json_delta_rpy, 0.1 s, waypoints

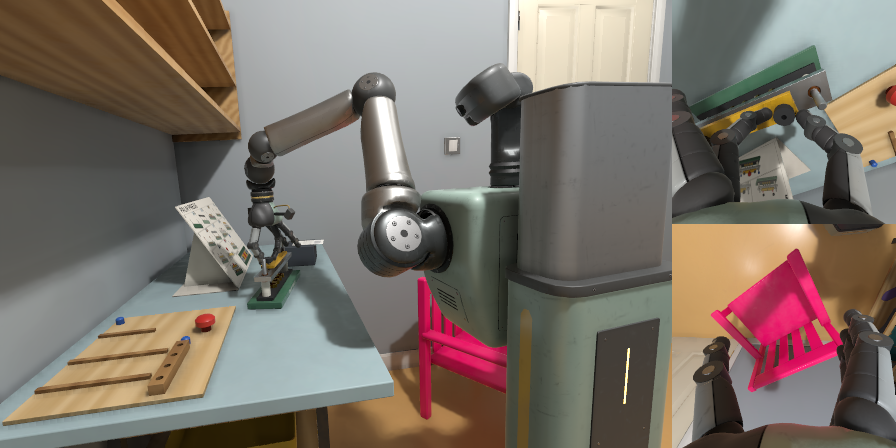R 485 -430 134, 0 0 -100, 0 100 0, 126, tips 0 -75 145, 23 74 147, 0 74 147, -23 74 147. L 418 443 122, 0 -1 -100, -67 74 -1, 27, tips 0 24 145, 23 -102 129, 0 -22 147, -23 -102 129. Base. Camera -491 492 338, 95 -26 -15, -27 -96 -6

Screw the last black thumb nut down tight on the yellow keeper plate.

{"right": {"position": {"x": 0.2, "y": 0.5, "z": 0.1}, "rotation": {"roll": 0.0, "pitch": -0.1, "yaw": 0.0}}, "left": {"position": {"x": 0.3, "y": -0.5, "z": -0.2}, "rotation": {"roll": 0.0, "pitch": -0.1, "yaw": -0.8}, "grip": 0.20, "thumb": {"thumb_x": 0.0, "thumb_y": -3.0, "thumb_z": 0.0}, "index": {"index_x": 0.0, "index_y": 0.8, "index_z": 0.6}, "middle": {"middle_x": 0.0, "middle_y": 2.0, "middle_z": 0.0}, "ring": {"ring_x": 0.0, "ring_y": 0.8, "ring_z": 0.6}}, "base": {"forward": -0.4, "left": 0.0, "turn_left": 0.0}}
